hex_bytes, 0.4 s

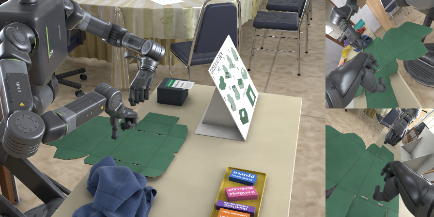R -145 793 1350, 0 100 0, 38 0 92, 21, tips 16 21 106, 17 72 108, 6 43 74, -10 40 66, -22 39 60. L -100 792 1579, -4 100 -9, 38 10 92, 22, tips 16 -21 106, 17 -73 108, 6 -44 74, -10 -40 66, -21 -39 60. Base. Camera 869, 0 46 89, 100 0 0

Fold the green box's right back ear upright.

6897A39558018097D5B248027D780680382B7FA80080080080080080080080080085E7CE9AC9E18027D2B0380283380D8067D6800800800800800800800800800800800800800
